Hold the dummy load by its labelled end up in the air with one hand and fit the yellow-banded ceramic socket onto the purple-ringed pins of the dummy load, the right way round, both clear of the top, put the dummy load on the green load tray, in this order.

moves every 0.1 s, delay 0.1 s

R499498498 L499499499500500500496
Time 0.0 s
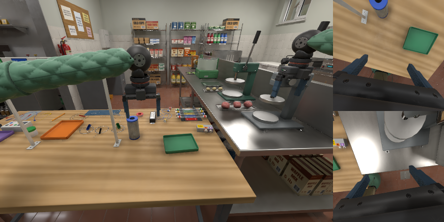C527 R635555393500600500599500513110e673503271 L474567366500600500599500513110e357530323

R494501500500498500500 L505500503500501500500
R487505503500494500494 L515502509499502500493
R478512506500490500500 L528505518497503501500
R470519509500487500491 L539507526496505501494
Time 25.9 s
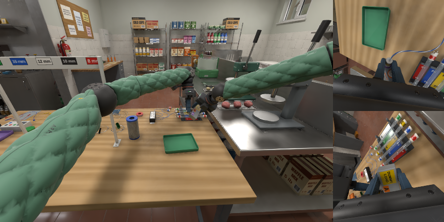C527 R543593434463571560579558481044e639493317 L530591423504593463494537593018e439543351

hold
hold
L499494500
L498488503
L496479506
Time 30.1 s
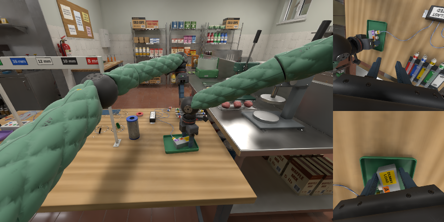C527 R525620389500600500537500407058e620499335 L520572432504593463493537593040e442535349

hold
hold
R499492498
R499483498
R499473499e504498497
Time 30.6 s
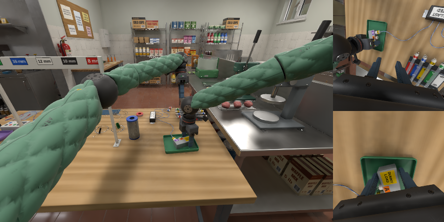C527 R525620389500600500537500407058e620499335 L520572432504593463493537592040e442535349

R499466498500501500509e506496494
R500460498e504493492
R500459499500500500512e503492492
R499465499e501494495
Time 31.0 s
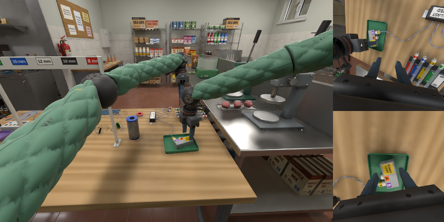C527 R525606388500600500537500407058e623494330 L520572432504593463493537592040e442535349

R498474499e499497499
R499486499e498502503
Re497505505
hold
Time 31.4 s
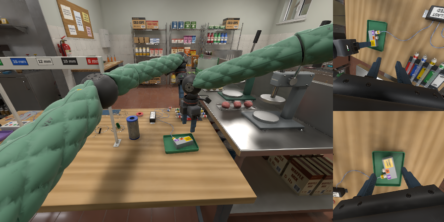C527 R525596389499600500537501407070e625490327 L520572432504593463493537593040e442535350

R499498499
hold
hold
hold
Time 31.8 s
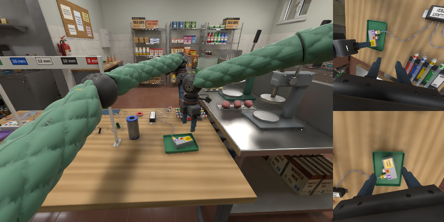C527 R525595389499600500537500407070e624490326 L520572432504593463493537593040e442535350

hold
hold
L499499498
hold
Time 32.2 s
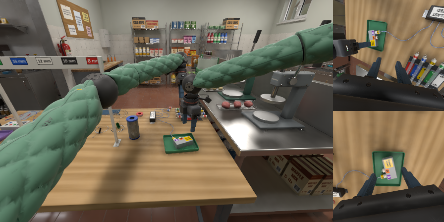C527 R525595389499600500537500407070e624490326 L520572432504593463493537592040e442535350

hold
hold
hold
hold
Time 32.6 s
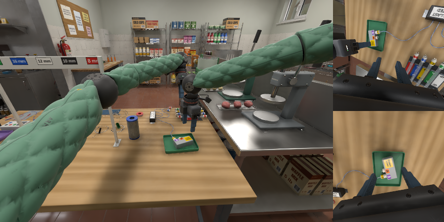C527 R525595389499600500537500407070e624490326 L520572432504593463493537592040e442535350

done
